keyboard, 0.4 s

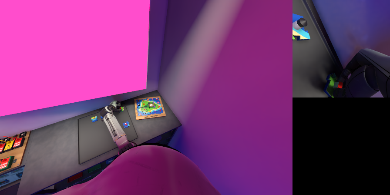R -262 833 563, 45 85 29, -45 -6 89, 4, tips 20 40 149, 22 73 150, 8 52 85, -13 48 76. Base. Head 9 50. Camera 868, 0 76 65, 100 0 0

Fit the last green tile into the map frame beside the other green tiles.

> r9 x4 middle 0 0 -3 ring 0 1 -3
